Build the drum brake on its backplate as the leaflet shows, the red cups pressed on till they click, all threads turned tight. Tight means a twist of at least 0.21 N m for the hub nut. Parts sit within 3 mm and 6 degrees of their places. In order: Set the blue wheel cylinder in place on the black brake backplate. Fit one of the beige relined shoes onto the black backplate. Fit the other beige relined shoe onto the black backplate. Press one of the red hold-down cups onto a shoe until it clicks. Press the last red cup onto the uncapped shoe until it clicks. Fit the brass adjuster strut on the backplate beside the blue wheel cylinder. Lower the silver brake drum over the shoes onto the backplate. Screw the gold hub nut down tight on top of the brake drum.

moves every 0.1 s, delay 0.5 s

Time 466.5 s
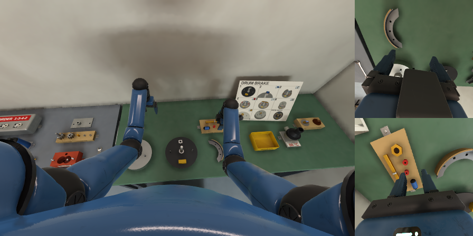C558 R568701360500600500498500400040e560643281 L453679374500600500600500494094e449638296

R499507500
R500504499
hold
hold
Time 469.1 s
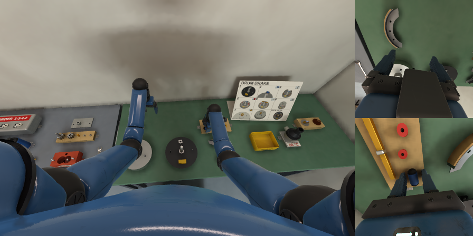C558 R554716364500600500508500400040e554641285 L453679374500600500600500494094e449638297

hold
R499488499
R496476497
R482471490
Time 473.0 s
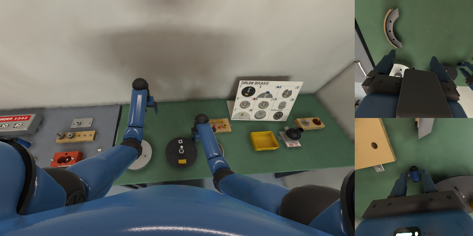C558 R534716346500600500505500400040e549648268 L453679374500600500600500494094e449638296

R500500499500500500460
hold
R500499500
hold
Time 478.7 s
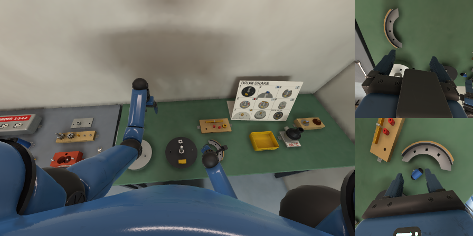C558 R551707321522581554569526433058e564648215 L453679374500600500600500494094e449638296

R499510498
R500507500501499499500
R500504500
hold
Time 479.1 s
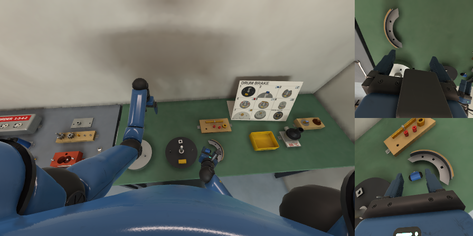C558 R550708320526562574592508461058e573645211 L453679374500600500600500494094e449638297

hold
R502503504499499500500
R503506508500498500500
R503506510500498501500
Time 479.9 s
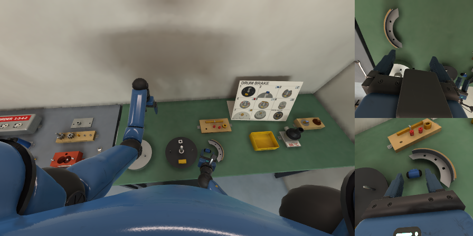C558 R550713320525555580596500471058e573645212 L453679374500600500600500494094e449638297

R501501501
hold
R500499499500500500460
R500500500500500500460
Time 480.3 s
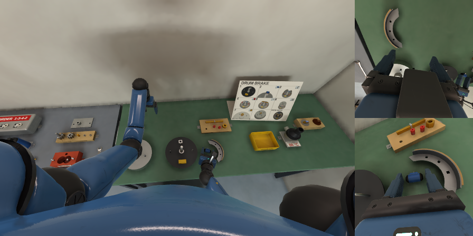C558 R551716324523555580596500472058e569646213 L453679374500600500600500494094e449638296

R500500500500500500460
R500500500500500500460
R500499500500500500490
R500499500500500500490
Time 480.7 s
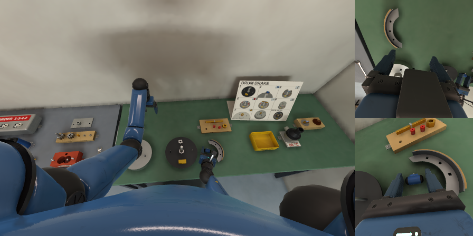C558 R551717325523555580596500472058e568647214 L453679374500600500600500494094e449638296

R500500500500500500490
hold
hold
hold
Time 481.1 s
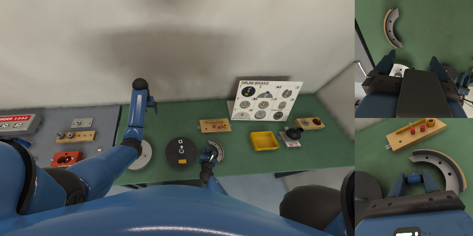C558 R551717325523555580596500472045e568647214 L453679374500600500600500494094e449638296

hold
R499488500
R498475501
R494468509495499499500
R487465519488499499500
R479470524478498500500
R473478524470496501500
R469483521465494502500
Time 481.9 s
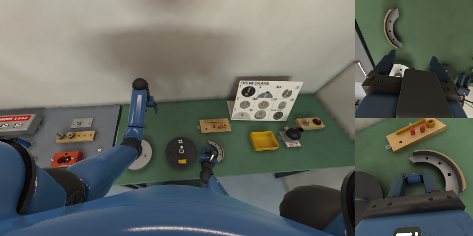C558 R551715325523555580596500472045e568647213 L453679374500600500600500494094e449638296

R468486515463493502500
R468492510463492503500
R467497506463492505500
R464501502463493506500
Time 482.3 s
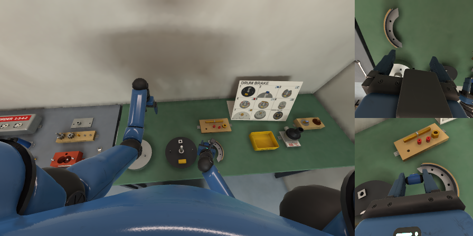C558 R546701332522569569597495474045e564649220 L453678374500600500600500494094e449638297

R461503499465493506500
R460504496470494506500
R462506495477496505500
R472510495486498503500
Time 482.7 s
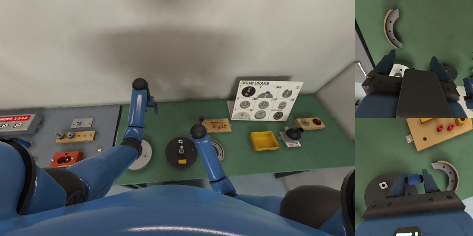C558 R532696338514596525599488490045e552652250 L453679374500600500600500494094e450638296

R482514496
R492515497499500501500
R498512499
R500507500
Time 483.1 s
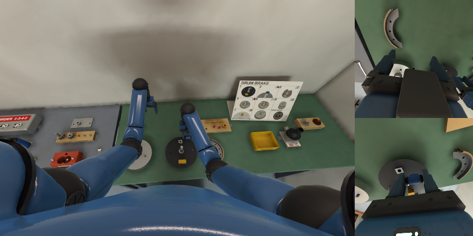C558 R515697338505597474600496506045e540643279 L453679374500600500600500494094e449638296

R500504500
hold
hold
hold
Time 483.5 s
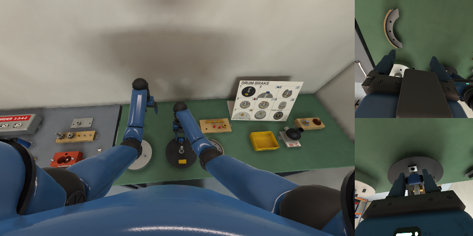C558 R506703337503592462600500508045e536638286 L453679374500600500600500494094e450638296

hold
hold
R500501500
R499503501500501500500
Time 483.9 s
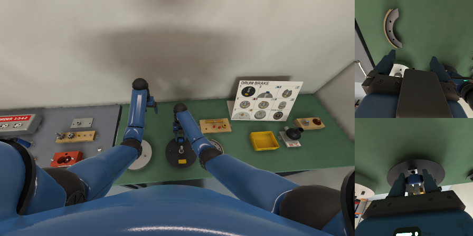C558 R505705337503592462600500508045e535638287 L453679374500600500600500494094e449638296

R498504501
R499505500
R500505499
R500504500
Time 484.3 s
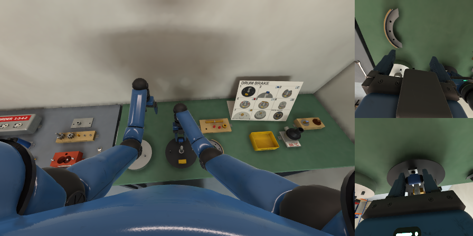C558 R505705337503592462600500508045e535638287 L453679374500600500600500494094e449638297

R500502500
hold
hold
R501501499500500499513
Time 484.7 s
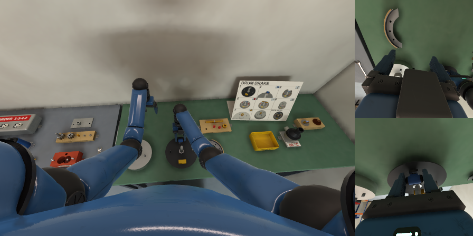C558 R505707337503592462600500507045e535637287 L453679374500600500600500494094e449638296

hold
hold
R500501500
hold
hold
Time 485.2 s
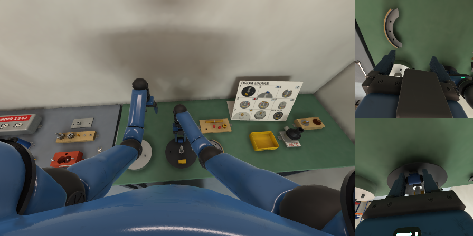C558 R505708337502592462600500507045e535637288 L453679374500600500600500494094e449638297

R500484500
R503470501500502500492
R515473505502512496500
R528482510504523491500
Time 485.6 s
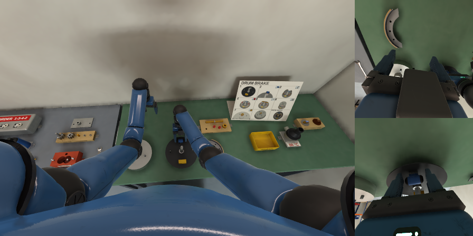C558 R505709337503592462600500507058e535637288 L453679374500600500600500494094e449638296

R532492511505530489500
R530500509506533489500
R527500507506534489500
R524497505506534489500
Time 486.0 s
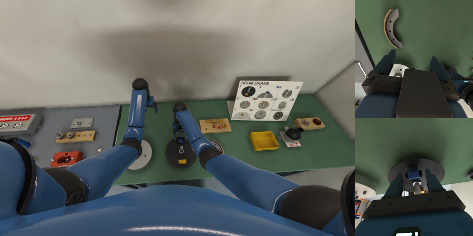C558 R506702337503593462600500506058e535638287 L453679374500600500600500494094e450638296

R523497503506535490500
R522499502506536491500
R522501501506536492500
R522503500506536492500
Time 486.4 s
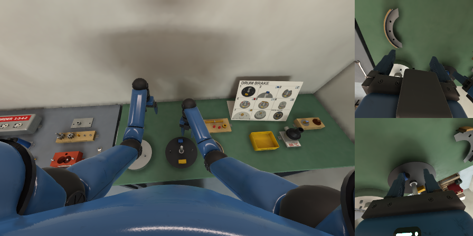C558 R518698342502595469592486464050e541641284 L453679374500600500600500494094e449638296

R522504499506537493500
R522504497505537494500
R522505496505537495500
R522505495506537495500
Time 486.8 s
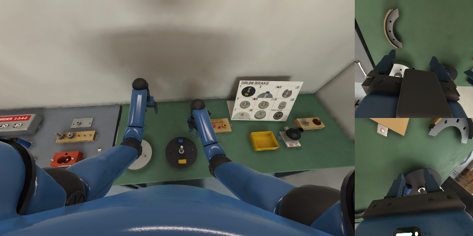C558 R529697344501597477557480420050e546643280 L453679374500600500600500494094e450638297

R524506493506538496500
R525507492506538497500
R527508489505537498500
R528509486505535499500
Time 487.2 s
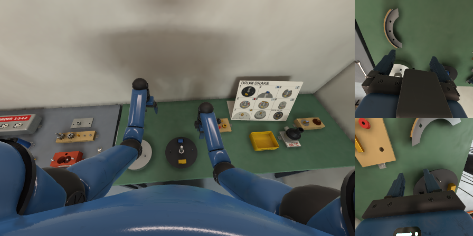C558 R538699343501599485503485401050e550646273 L453679374500600500600500494094e449638296

R526511485504525499500
R521512487502514500500
R513512492501506500500
R505511496
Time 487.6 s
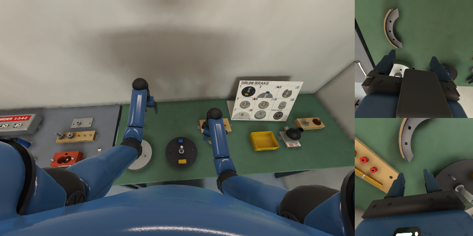C558 R549701341500600494447495416050e554649265 L453679374500600500600500494094e449638296

R502507499
R501504500500500500500
hold
hold
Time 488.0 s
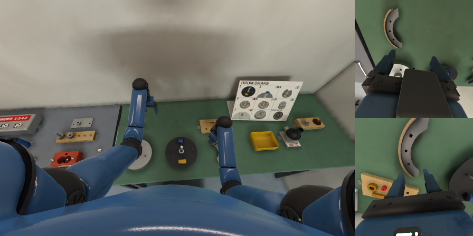C558 R560706335499600500418499442050e555651255 L453679374500600500600500494094e449638297

hold
R502496500500495500500
R504493500500490500500
R505496500500487500500
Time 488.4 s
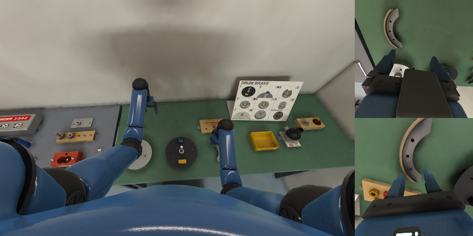C558 R562710334500600500417500444050e556651254 L453679374500600500600500494094e449638296

R505501500500486499500
R504503500500489499500
R503503500500493500500
R502502500500496500500
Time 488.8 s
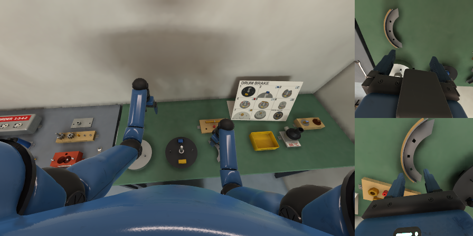C558 R563709334500600500421500439050e556651254 L453679374500600500600500494094e449638297

R501501500500498500500
hold
R500500500
hold
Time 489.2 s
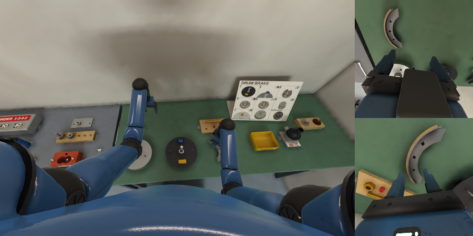C558 R565709334500600500433500426050e556651254 L453679374500600500600500494094e449638296

hold
R504495494500510500500
R508491489500521500500
R510495485500529500500
R510501484500531500500
R508505488500523500500
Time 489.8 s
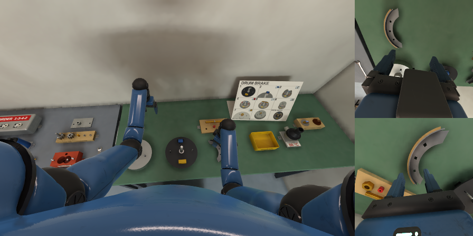C558 R565710334500600500435500424050e556651254 L453679374500600500600500494094e449638296

R505505493500513500500
R503504496500506500500
R501502498500502500500
hold
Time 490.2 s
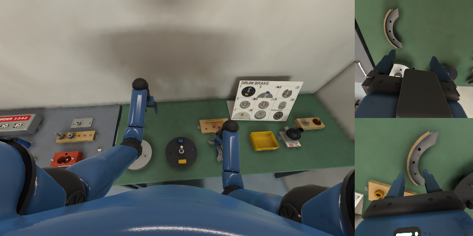C558 R568708330500600500416500445050e556652251 L453679374500600500600500494094e449638296

hold
R500506499500501500500
R500512499
R500515499
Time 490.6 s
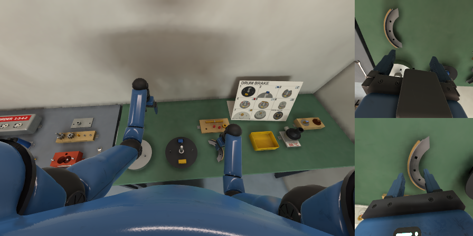C558 R571710326500600500406500467050e556652248 L453679374500600500600500494094e449638297

R500515500
R500513500
R500510500
R500506500
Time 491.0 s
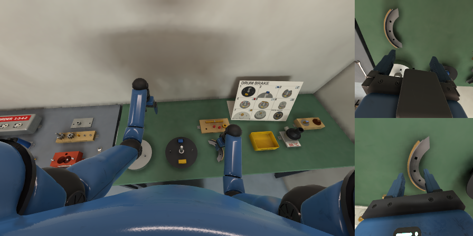C558 R571711326500600500405500468050e556652247 L453679374500600500600500494094e449638297

hold
hold
R500499499500500500460
R500500499500500500460
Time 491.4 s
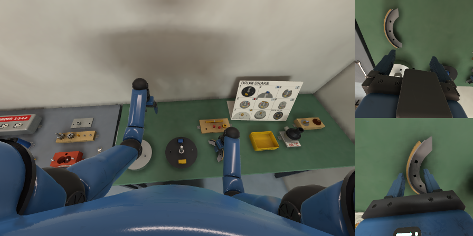C558 R571717326500600500405500469050e556652247 L453679374500600500600500494094e449638296

R500500500500500500460
hold
R500500500
R500500500500500500464
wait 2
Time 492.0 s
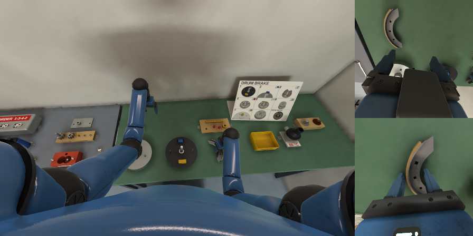C558 R571719325500600500405500469050e556652247 L453679374500600500600500494094e449638296

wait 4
R499491499
R496481499
R483472499500502500500
R470467497500504500500
R463467496500506500500
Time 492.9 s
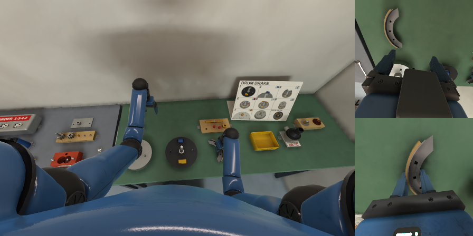C558 R571719326500600500405500469033e556652248 L453679374500600500600500494094e449638297

R460471495500507500500
R458474495500508501500
R457478495500508501500
R455485495500509501500
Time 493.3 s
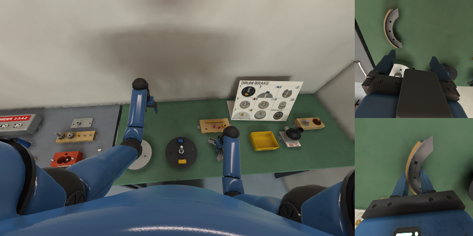C558 R567712325500600500405500470033e555652246 L453679374500600500600500494094e449638296

R454492495500508501500
R459499496500506500500
R467504497500504500500
R478511498500502501500
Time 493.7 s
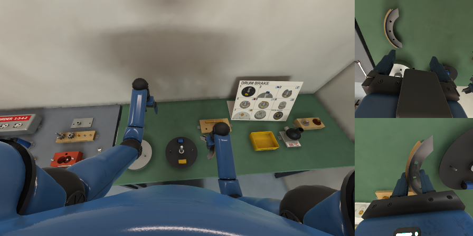C558 R550699323500600500402501480033e555652244 L453679374500600500600500494094e450638297

R488516499500501501500
R495514499
R499509499
R500505500
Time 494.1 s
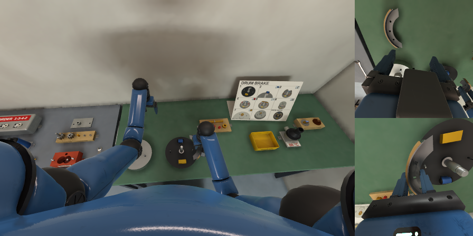C558 R531695321501600500400501491033e553652246 L453679374500600500600500494094e449638296

R500502500
hold
hold
hold
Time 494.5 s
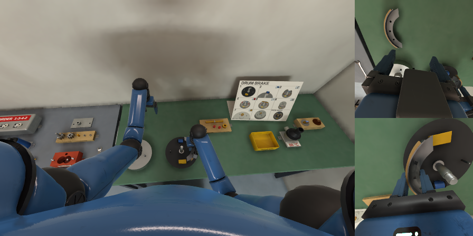C558 R525701320500600500400500493033e553652246 L453679374500600500600500494094e449638296

R500500500
R499503499
R499504499
R500504499
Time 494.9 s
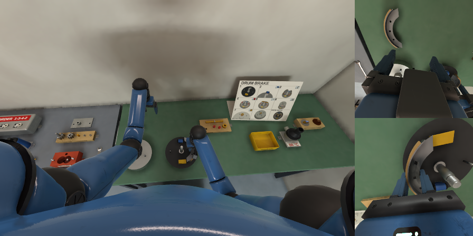C558 R525702320500600500400500493033e553652246 L453679374500600500600500494094e449638296

R500504499
R500505499
R500505500
R500505500
R500504500
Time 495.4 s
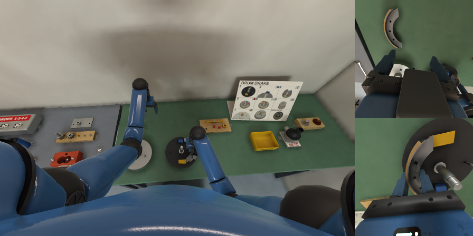C558 R524704320500600500400500493033e553652246 L453679374500600500600500494094e449638296

R500504500
R500505499
R500504499
hold
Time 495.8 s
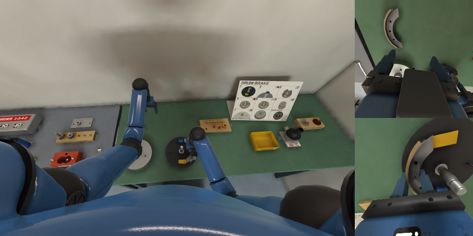C558 R524706320500600500400500493033e553652245 L453679374500600500600500494094e449638296

hold
R500501500499500500513
hold
R500501500500500500500
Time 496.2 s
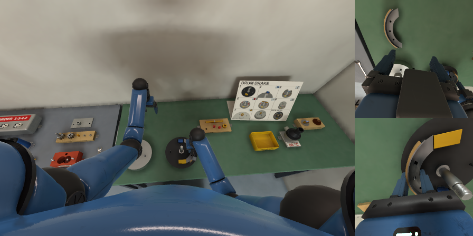C558 R524709320500600500400500493033e553652245 L453679374500600500600500494094e449638296

hold
hold
hold
hold
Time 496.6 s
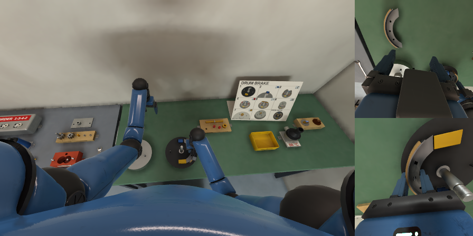C558 R524709320500600500400500493033e553652246 L453679374500600500600500494094e449638297

hold
R500486500 L488509503500498500460
R502473502500499500485 L475519506500496500460
R510471511500496500500 L467528507500494500460
R519475521500491500500 L463534509500493500500
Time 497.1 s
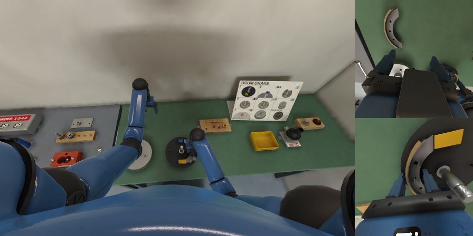C558 R524709320500600500400500493046e553652245 L453679374500600500600500494094e449638296

R527485529500483500500 L462537509500492500500
R533495535500477499500 L464537509500493500500
R535503537500474499500 L470534508501495501500
R535507536500472499500 L478530505501497501460
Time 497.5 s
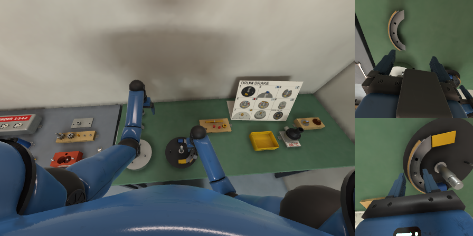C558 R525702321500600500400500492046e553652246 L446684376500600500600500498094e447638297

R534510535500471499500 L488522502
R534511535501471500500 L495513500
R533513534501472500500 L499507500
R533515534501474499500 L500504500
